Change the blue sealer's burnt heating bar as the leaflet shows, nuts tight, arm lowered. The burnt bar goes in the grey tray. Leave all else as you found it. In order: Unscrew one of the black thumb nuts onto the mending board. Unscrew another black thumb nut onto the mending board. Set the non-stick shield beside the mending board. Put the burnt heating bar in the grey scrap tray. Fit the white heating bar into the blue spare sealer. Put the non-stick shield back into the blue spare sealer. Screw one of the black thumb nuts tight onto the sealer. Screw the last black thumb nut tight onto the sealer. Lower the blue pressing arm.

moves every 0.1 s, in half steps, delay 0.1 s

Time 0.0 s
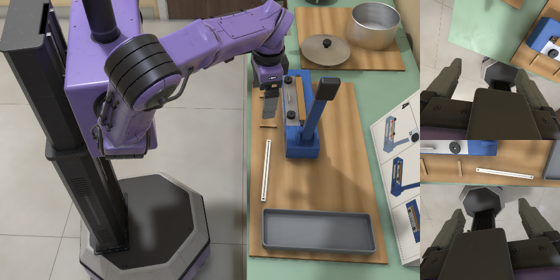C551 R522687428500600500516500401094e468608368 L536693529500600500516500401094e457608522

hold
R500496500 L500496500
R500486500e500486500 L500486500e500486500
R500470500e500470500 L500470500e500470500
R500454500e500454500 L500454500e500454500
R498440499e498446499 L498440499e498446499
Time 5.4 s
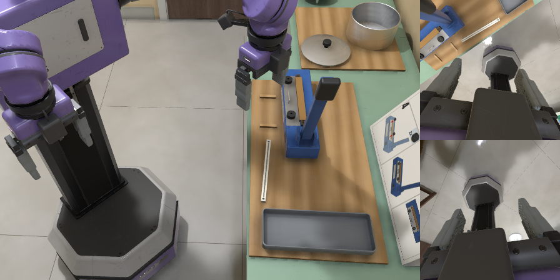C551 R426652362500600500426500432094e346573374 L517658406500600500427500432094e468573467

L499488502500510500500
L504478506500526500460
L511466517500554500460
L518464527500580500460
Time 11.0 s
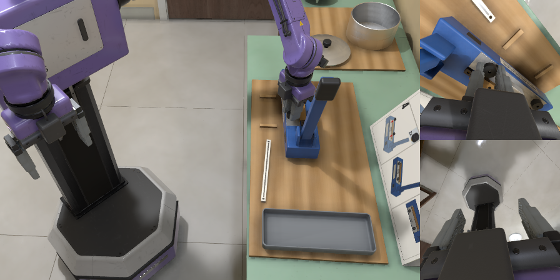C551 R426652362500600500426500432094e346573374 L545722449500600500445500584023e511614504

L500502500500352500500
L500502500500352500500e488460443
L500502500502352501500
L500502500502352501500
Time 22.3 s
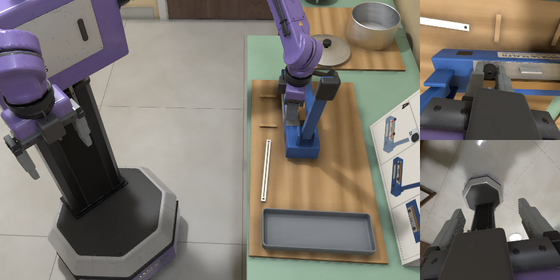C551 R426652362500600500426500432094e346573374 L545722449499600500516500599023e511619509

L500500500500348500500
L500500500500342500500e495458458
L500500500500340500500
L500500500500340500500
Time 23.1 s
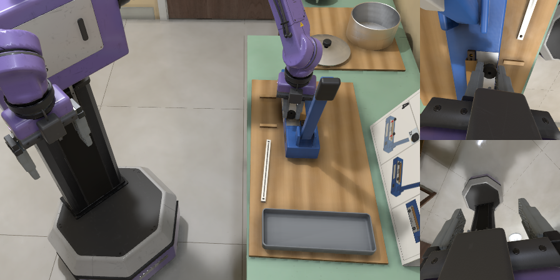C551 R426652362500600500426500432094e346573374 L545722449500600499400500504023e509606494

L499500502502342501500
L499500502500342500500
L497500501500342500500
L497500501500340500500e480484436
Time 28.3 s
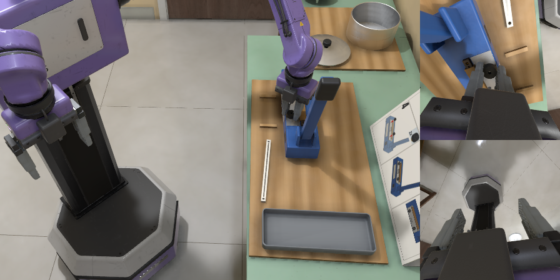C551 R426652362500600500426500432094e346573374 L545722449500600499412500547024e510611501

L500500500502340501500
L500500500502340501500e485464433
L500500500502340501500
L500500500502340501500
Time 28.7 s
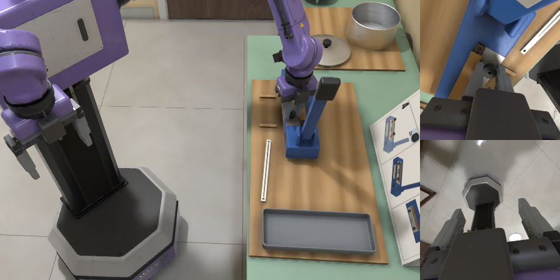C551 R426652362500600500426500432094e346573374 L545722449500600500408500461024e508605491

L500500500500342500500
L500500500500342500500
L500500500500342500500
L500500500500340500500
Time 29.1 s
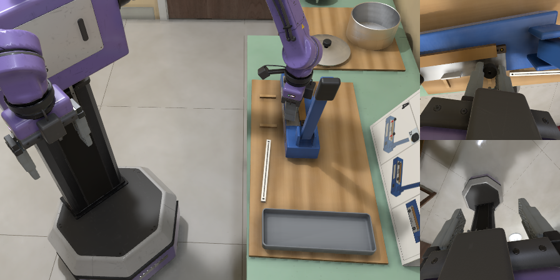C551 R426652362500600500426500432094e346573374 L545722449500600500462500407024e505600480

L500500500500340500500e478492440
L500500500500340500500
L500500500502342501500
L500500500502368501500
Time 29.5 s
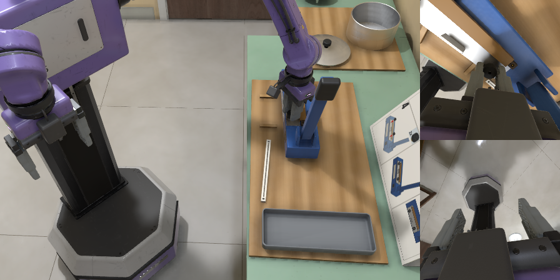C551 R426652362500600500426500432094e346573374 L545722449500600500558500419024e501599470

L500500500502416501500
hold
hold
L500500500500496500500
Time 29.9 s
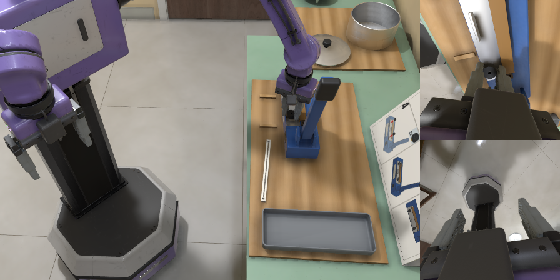C551 R426652362500600500426500432094e346573374 L545722449500600500589500454024e499599463

hold
hold
hold
L500500500500500500510
L500500500500500500507
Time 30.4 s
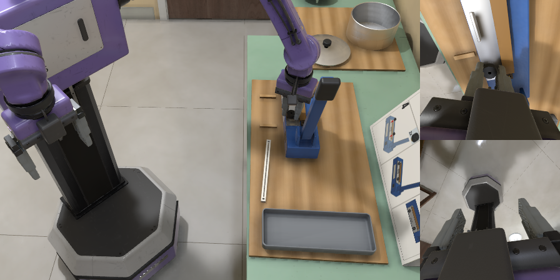C551 R426652362500600500426500432094e346573374 L545722449500600500589500455024e499599463

L500500500500508500500
L498500499500550500500
L498500499500598500500
L500500500500636500500
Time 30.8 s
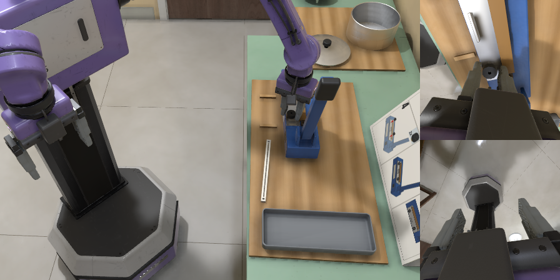C551 R426652362500600500426500432094e346573374 L545722449500600500586500449031e499599464

L501500503500652500500e524502561
L500500500500656500500
L500500500500658500500
L500498500500658500500
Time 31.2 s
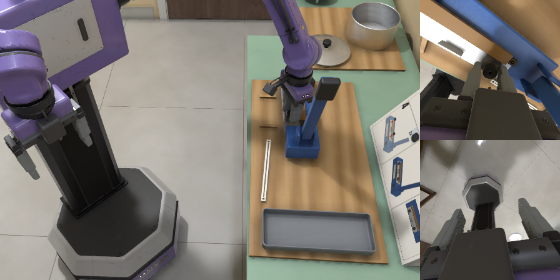C551 R426652362500600500426500432094e346573374 L545722449500600500525500403031e502599472

L500500500500660500500e522518571
L500500500500660500500
L502500501500658500500
L502500501500658500500
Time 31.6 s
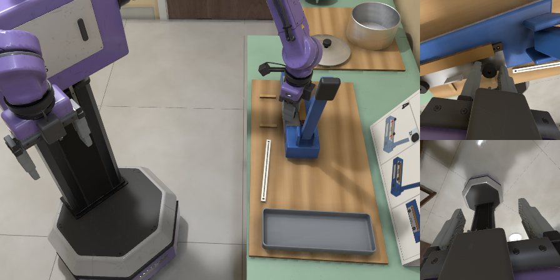C551 R426652362500600500426500432094e346573374 L545722449500600500449500414031e506601483

L500500500500658500500e518536572
L501498498498658499500
L500498500498658499500
L502500501498658499500
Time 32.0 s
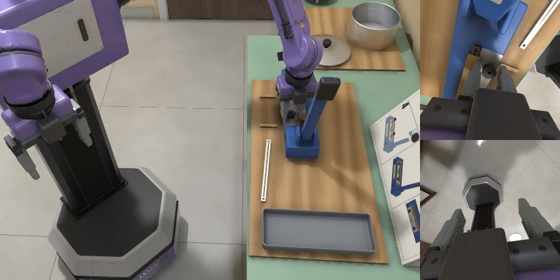C551 R426652362500600500426500432094e346573374 L545722449499600500400499497031e509607494

L500500500500660500500
L500500500501660498500e508546551
L500500500501660498500
L500500500500658500500
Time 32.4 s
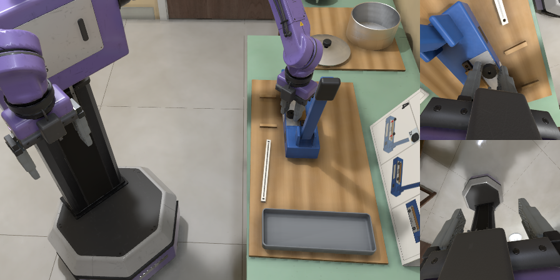C551 R426652362500600500426500432094e346573374 L545722449500600500435500576031e511614503

L502500501500650500469
L502500501500610500500
hold
hold
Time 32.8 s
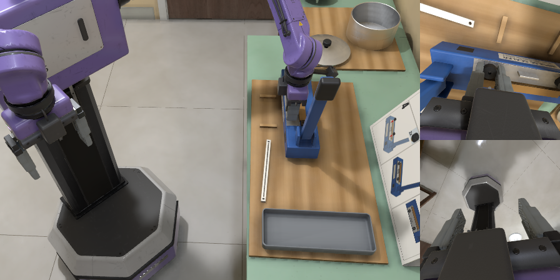C551 R426652362500600500426500432094e346573374 L545722449500600500511500599022e511619509

L500500500498498499500e500508506
L500500500498452499500e499496497
L500500500498402499500
L500500500500366500500e498470474
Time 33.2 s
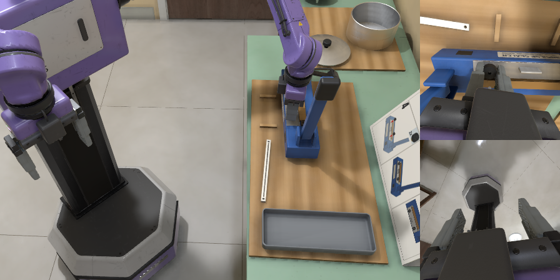C551 R426652362500600500426500432094e346573374 L545722449500600500515500599022e511620510

L500500500500348500500
L500500500500342500500
L500500500500340500500
L500500500500340500500e491456446
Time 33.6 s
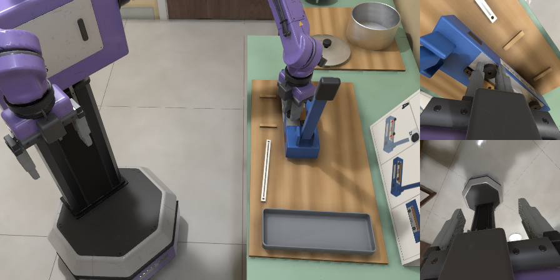C551 R426652362500600500426500432094e346573374 L545722449500600500441500581022e511615505

L500500500502340501500
L499500502502340501500
L499500502502340501500e486460436
L499500502502342501500
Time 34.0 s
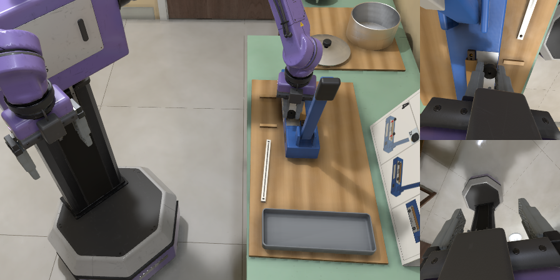C551 R426652362500600500426500432094e346574374 L545722449500600499401500515022e509607495

L499500502502342501500
L499500502500342500500
L500500500500340500500
L498500499500340500500
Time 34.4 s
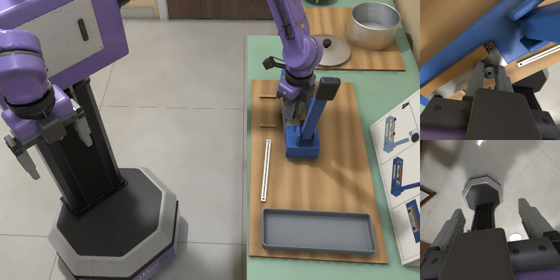C551 R426652362500600500426500432094e346573374 L545722449500600500426500433022e506602485

L498500499500340500500e479486438
L498500499500342500500
L498500499500342500500
L498500499500342500500
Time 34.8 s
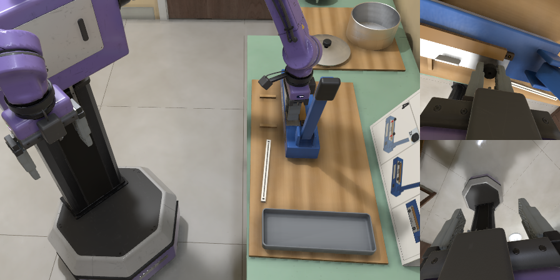C551 R426652362500600500426500432094e346573374 L545722449500600500517500401022e503599474

L498500499500348500500
L498500499502390501500
L500500500502438501500
hold
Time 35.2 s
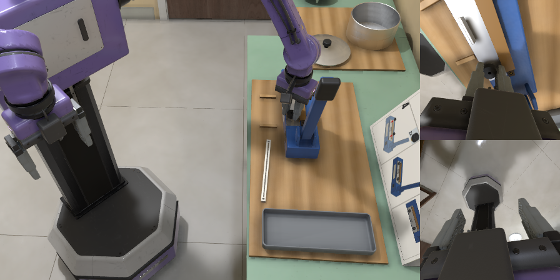C551 R426652362500600500426500432094e346573374 L545722449500600500584500446022e499599465

hold
hold
hold
L500500500500500500510
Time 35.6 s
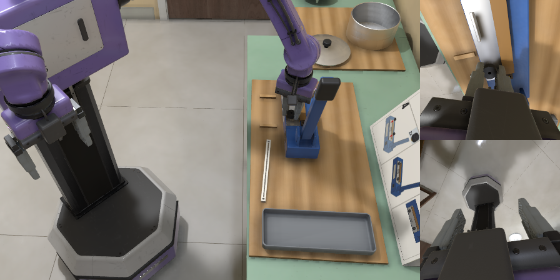C551 R426652362500600500426500432094e346573374 L545722449500600500589500455022e499599463

L500500500500500500509
hold
hold
L498500499500526500500
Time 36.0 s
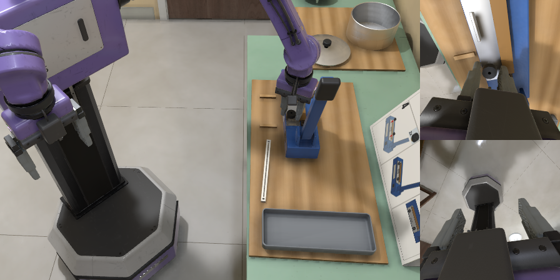C551 R426652362500600500426500432094e346573374 L545722449500600500589500455031e499599463

L498500499500572500500
L498500499500614500500
L500500500500640500500e524502559
L500500500500650500500
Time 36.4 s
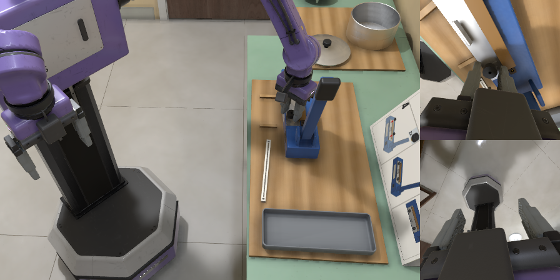C551 R426652362500600500426500432094e346573374 L545722449500600500565500424031e500599466

L502500501500652500500
L502500501500652500500
L500500500500652500500
L500500500500652500500
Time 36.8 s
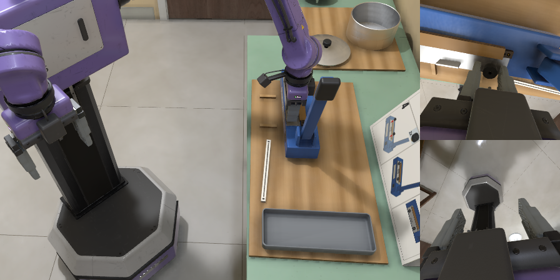C551 R426652362500600500426500432094e346573374 L545722449500600500496500400031e504599476

L500498500500652500500
L500500500500652500500e520528570
L500500500500652500500
L500500500500652500500
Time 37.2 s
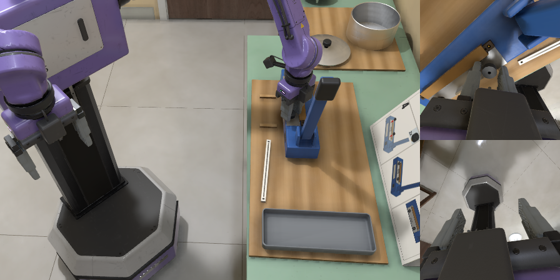C551 R426652362500600500426500432094e346573374 L545722449500600500416500446031e507602487

L502500501500652500500
L502500501500652500500e512542563
L500500500500652500500
L500500500500654500500
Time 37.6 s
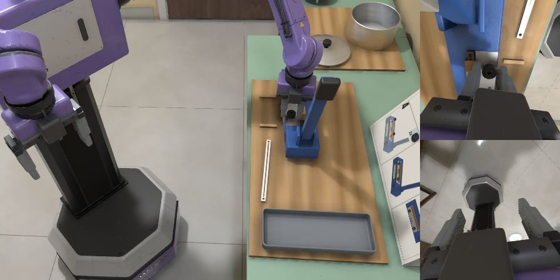C551 R426652362500600500426500432094e346573374 L545722449500600500404500529031e510608497

L500500500500654500500
L500500500498654499500e505544546
L500500500498652499500
L500498500498626499469
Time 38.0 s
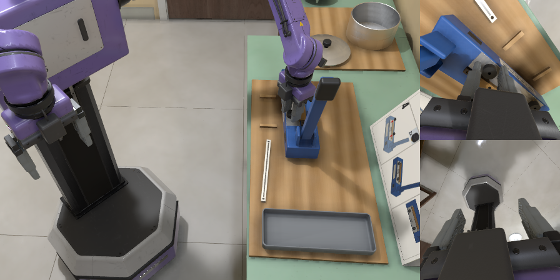C551 R426652362500600500426500432094e346573374 L545722449499600500459500591031e511615505

L500500500500582500500
hold
hold
L500498500500478500500e499500502
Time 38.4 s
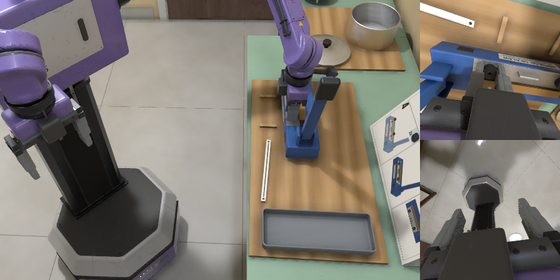C551 R426652362500600500426500432094e346573374 L545722449499600500503500600022e511619509

L500500500500428500500
L500498500501386498500
L500498500501360498500
L500498500500350500500e494458462
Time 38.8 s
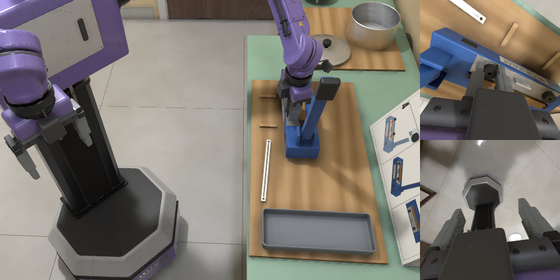C551 R426652362500600500426500432094e346573374 L545722449500600500475500597022e511618508

L500500500500348500500
L500500500500346500500e493460453
L499498502500346500500
L499498502502346501500
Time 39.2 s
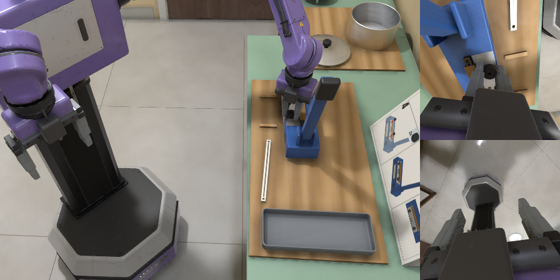C551 R426652362500600500426500432094e346573374 L545722449500600499407500536022e510611501

L499500502502346501500
L499500502502348501500e484466435
L499500502502348501500
L499500502502348501500
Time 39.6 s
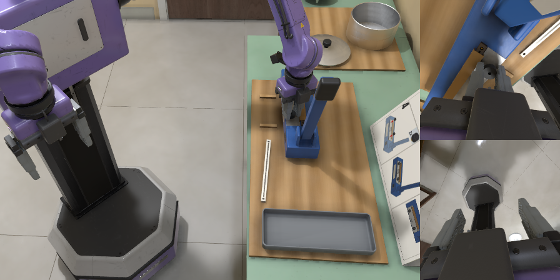C551 R426652362500600500426500432094e346573374 L545722449500600500412500453022e508604491

L497500501502346501500
L497498501500346500500
L498498499500346500500e481484439
L498498499500348500500
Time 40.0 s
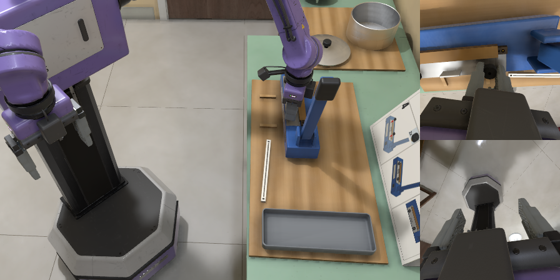C551 R426652362500600500426500432094e346573374 L545722449500600500478500402022e505600480

L498498499500348500500
L498500499500348500500
L498500499502348501500
L500498500500372500500
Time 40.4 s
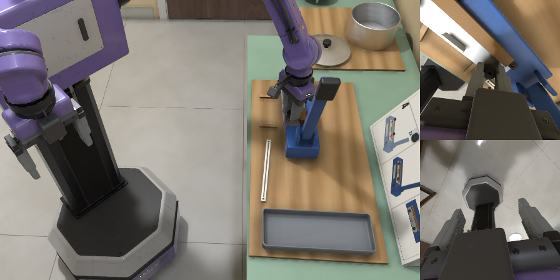C551 R426652362500600500426500432094e346573374 L545722449500600500559500420022e502599470

L500496500500418500500
L500494500
hold
hold
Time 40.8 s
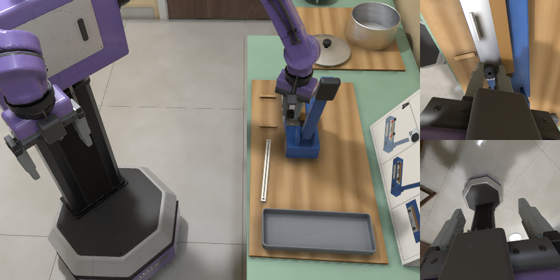C551 R426652362500600500426500432094e346573374 L545722449500600500589500454022e499598464

hold
hold
L500490500
L500480500
L500468500
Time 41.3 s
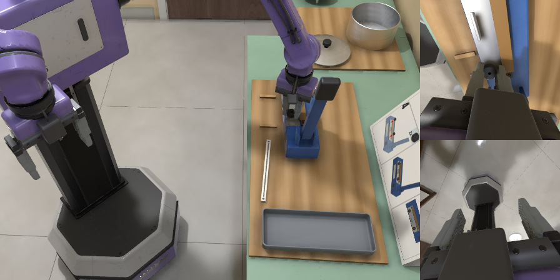C551 R426652362500600500426500432094e346573374 L545721449500600500589500455022e499598464

L497462501500504500500
L494462506500530500500e488472528
L487466514502564501500
L479478525500598500500
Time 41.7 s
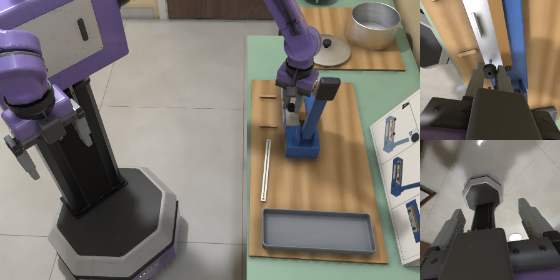C551 R426652362500600500426500432094e346573374 L545716449500600500587500451022e496594465

L472492533500620500500
L466508537500630500500
L466520537502636501500
L467530535502638501500e522512571
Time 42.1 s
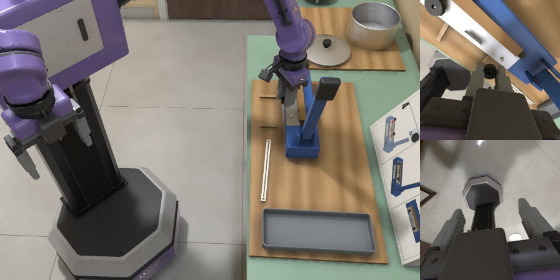C551 R426652362500600500426500432094e346573374 L540714455500600500536500407022e497591475

L469538534500638500500e525520570
L470544532500638500500e528528567
L473550531500636500500
L474558527500636500500
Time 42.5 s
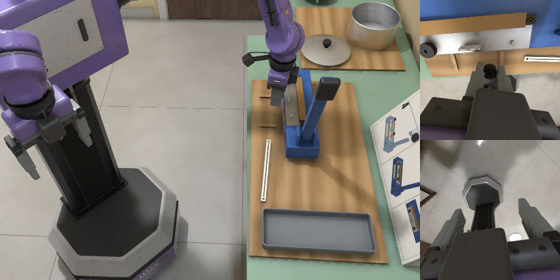C551 R426652362500600500426500432094e346573374 L535720461500600500460500408022e500593487

L477564524500634500500
L483564519500620500500
L489560515500600500500
L493550508500566500500
